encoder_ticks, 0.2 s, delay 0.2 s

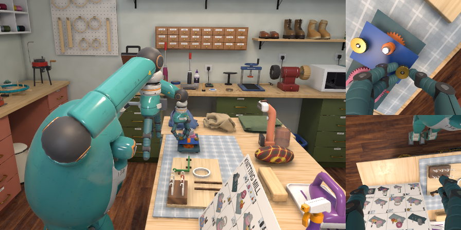R joints 118 88 -59 117 130 -112 -23, 306 -257 1218, 0 0 -100, 0 100 0, 126, tips 0 -75 146, 12 74 147, -12 74 147. L joints 63 108 -59 118 -78 75 -118, 349 439 957, -1 0 -100, -82 -57 0, 16, tips 0 17 145, 12 -17 146, -12 -15 145. Torso joints 468. Base. Camera 435 -990 1540, -9 95 -30, 100 9 1
3395,3051,1380,3381,3528,774,1783,126,0,-75,146,12,74,147,-12,74,147,2768,3281,1372,3389,1162,2902,707,16,0,17,145,12,-17,146,-12,-15,145,468,0,0,2048

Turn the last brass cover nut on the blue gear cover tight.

3395,3051,1380,3381,3527,774,1782,126,0,-75,146,12,74,147,-12,74,147,2768,3281,1375,3386,1165,2901,772,18,0,19,145,12,-19,146,-12,-16,145,468,0,0,2048
